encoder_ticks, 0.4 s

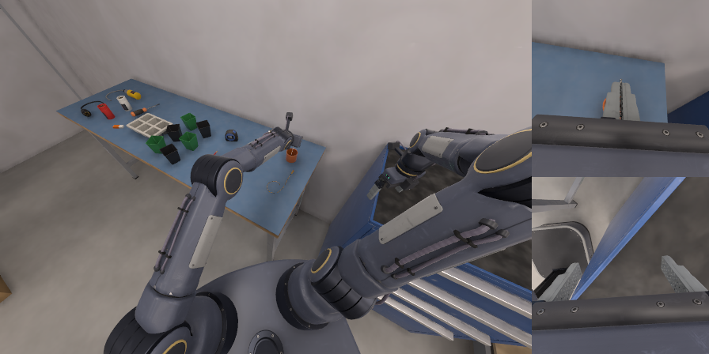R joints 54 5 4 102 -15 59 -44, 272 -524 995, 0 0 -100, 0 -100 0, 110. L joints -41 78 -1 44 -30 17 19, 651 -316 981, 61 -54 -58, -65 -76 2, 1. Torso joints 523. Camera 45 -22 1530, 59 -16 -79, -26 -97 0
2661,2105,2093,3206,1873,2715,1552,110,1584,2939,2036,2553,1703,2244,2267,1,523

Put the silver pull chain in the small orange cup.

2661,2105,2093,3205,1873,2715,1552,110,1607,3034,2054,2473,1702,2258,2228,0,523
